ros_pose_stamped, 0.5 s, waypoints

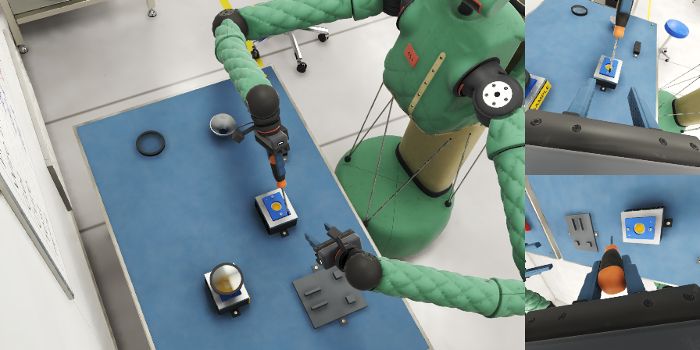R 714 107 253, -1 49 -87, 1 -87 -49, 29. L 714 321 246, 0 -83 -55, -100 0 0, 50. Base. Camera 1254 829 1766, -28 -41 -87, -87 49 5
right_pose: {position: {x: 0.7136, y: 0.1070, z: 0.2533}, orientation: {x: -0.967, y: -0.007, z: 0.001, w: 0.255}}
right_gripper: {position: 0.0290}
left_pose: {position: {x: 0.7143, y: 0.3213, z: 0.2458}, orientation: {x: 0.622, y: -0.624, z: 0.334, w: 0.335}}
left_gripper: {position: 0.0496}
base: {forward: 0.0000, left: 0.0000, turn_left: 0.000}

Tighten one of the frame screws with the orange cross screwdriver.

right_pose: {position: {x: 0.7152, y: 0.1356, z: 0.2440}, orientation: {x: -0.939, y: -0.325, z: 0.000, w: 0.115}}
right_gripper: {position: 0.0000}
left_pose: {position: {x: 0.7143, y: 0.3214, z: 0.2458}, orientation: {x: 0.621, y: -0.624, z: 0.335, w: 0.335}}
base: {forward: 0.0004, left: 0.0000, turn_left: 0.000}
